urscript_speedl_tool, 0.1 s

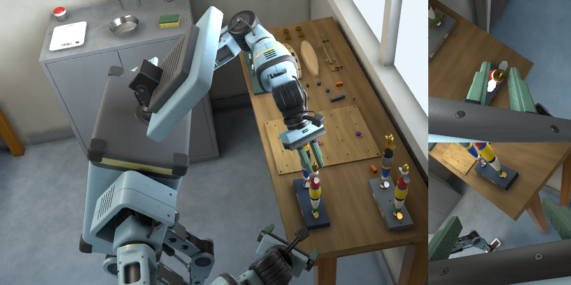R 36 1055 695, 28 60 75, 82 26 -51, 110. L 124 1023 910, 27 83 -50, -89 1 -46, 25. Base. Camera 2126, -11 70 71, 99 15 0

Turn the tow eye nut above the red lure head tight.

speedl(in_tool([0.000, 0.000, 0.000, 0.00, 0.00, 0.00]), a=5) # right
rq_move(0) # right
speedl(in_tool([0.007, -0.005, -0.002, -0.03, -0.69, -0.01]), a=5) # left
rq_move(196) # left
set_base([0.000, 0.000, 0.00])
